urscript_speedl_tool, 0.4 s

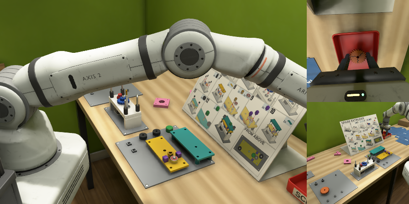R 415 550 540, 0 100 0, 89 0 45, 50. Base. Camera 568, 0 48 88, 100 0 0

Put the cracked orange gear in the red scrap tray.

speedl(in_tool([0.000, 0.000, 0.000, 0.00, 0.00, 0.00]), a=5)
rq_move(114)
set_base([0.000, 0.000, 0.000])
